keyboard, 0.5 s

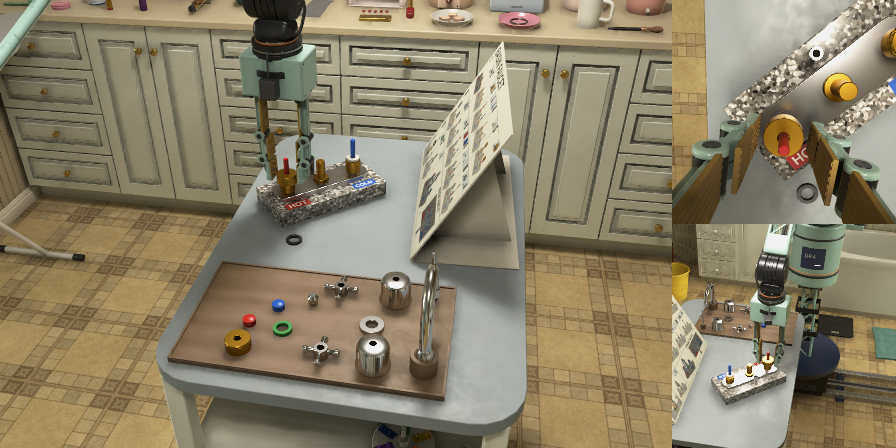R -115 671 1186, 0 100 0, 95 0 -30, 50. Base. Camera 765, -1 56 83, 100 3 0

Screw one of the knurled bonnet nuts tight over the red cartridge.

> q44
